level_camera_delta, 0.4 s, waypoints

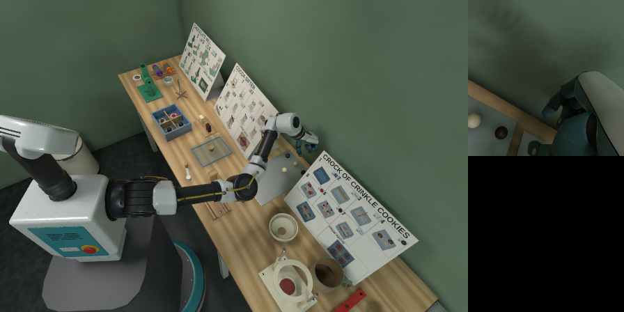R 319 919 714, 9 97 -24, 92 1 38, 19, tips 15 22 125, 15 71 125, 6 43 74, -9 40 66, -22 39 59. Base. Camera 1072, 0 80 60, 100 0 0

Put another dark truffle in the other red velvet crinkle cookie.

R519629485501506497501t500500500i500500500m500500500r500500500l501500500
